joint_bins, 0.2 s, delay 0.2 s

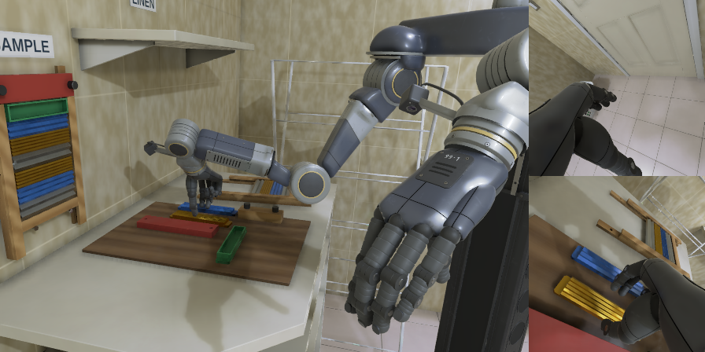R joints 16 44 14 62 -49 -113 97, 443 -486 48, 0 -1 -100, -75 -66 1, 43, tips 15 18 125, 24 76 125, 6 76 125, -10 40 66, -22 39 59. L joints 46 63 -57 106 43 -97 35, 522 218 221, 0 0 -100, -100 0 0, 96, tips 15 12 123, 21 -106 124, 4 -106 125, -13 -107 122, -28 -104 102. Torso joints 630. Base. Camera 817 430 426, -51 -81 -28, -85 52 4

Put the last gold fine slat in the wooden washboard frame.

128 126 129 125 129 132 131 79 128 130 128 128 126 128 128 126 128 128 128 128 128 128 128 128 128 128 128 128 128 128 255 128 128 128 128 128 128 128 128 128 128 128 128 128 128 128 128 128 128 128
